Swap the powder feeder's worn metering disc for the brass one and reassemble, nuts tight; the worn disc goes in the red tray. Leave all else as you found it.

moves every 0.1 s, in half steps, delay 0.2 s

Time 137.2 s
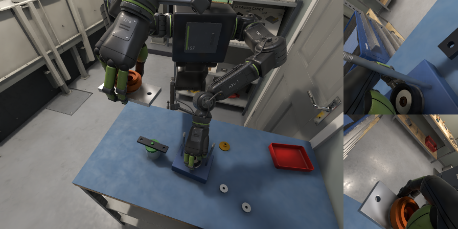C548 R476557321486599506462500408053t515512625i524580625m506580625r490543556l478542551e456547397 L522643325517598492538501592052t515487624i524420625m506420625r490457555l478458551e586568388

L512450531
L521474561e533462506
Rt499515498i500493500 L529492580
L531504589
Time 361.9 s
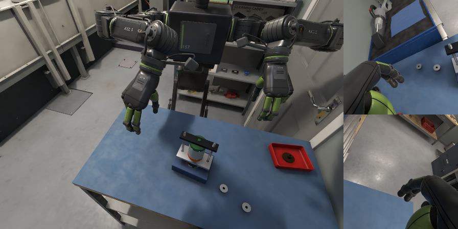C548 R476592330500600501442500418075t515502625i524592626m506591626r490540566l478539559e442556410 L566592342500600500503500600070t515495625i524411625m506411625r490460566l479461560e636559398

B499493429
B499493434
B499494442
B500495452
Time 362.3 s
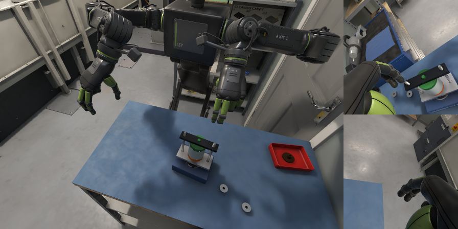C548 R442592347500600501426500433075t515502625i524592626m506591626r490540566l478539559e427556433 L532592339500600499525500597070t515495625i524411625m506411625r490460566l479461560e613559378

B500496463
B500498476
B500499490
R504498502
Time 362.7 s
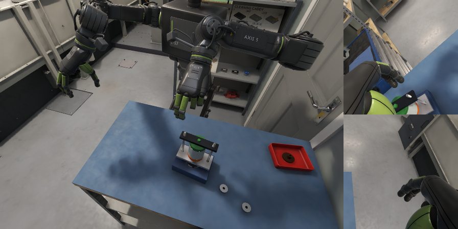C548 R420592365500600500416500446075t515502625i524592626m506591626r490540566l478539559e418556452 L508592343500600499541501591070t515495625i524411625m506411625r490460566l479461560e593559367

hold
hold
hold
hold
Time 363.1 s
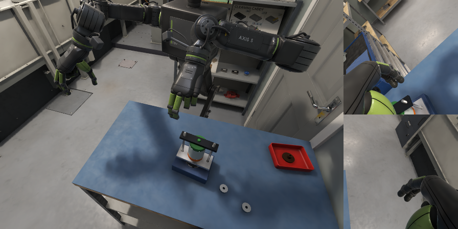C548 R420592366500600500415500447075t515502625i524592626m506591626r490540566l478539559e418556452 L507592342500600499541501591070t515495625i524411625m506411625r490460566l479461560e593559367

L518506485500504500500t500496500i500506500m500505500
L541516464500508500500
L558524447500512500500i500506500m500505500
L567528438500514500500t500496500i500503500m500504500
